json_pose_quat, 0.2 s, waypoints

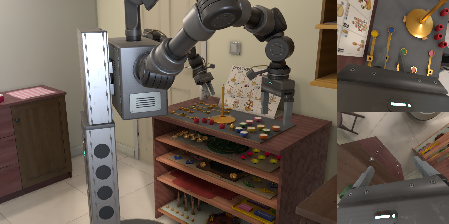R 381 -494 271, 0 0 -100, 0 100 0, 110. L 583 438 107, 25 -49 -83, -89 -45 0, 31. Base. Camera -263 -1435 619, 29 91 -29, 95 -30 -2
{"right": {"position": [0.381, -0.494, 0.271], "rotation": [0.000, 0.000, 1.000, 0.000], "gripper": 0.110}, "left": {"position": [0.583, 0.438, 0.107], "rotation": [0.152, 0.816, -0.501, 0.245], "gripper": 0.031}, "base": [0.000, 0.000, 0.000]}

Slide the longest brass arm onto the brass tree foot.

{"right": {"position": [0.382, -0.495, 0.271]}, "left": {"position": [0.587, 0.452, 0.074], "rotation": [0.186, 0.797, -0.485, 0.308]}}
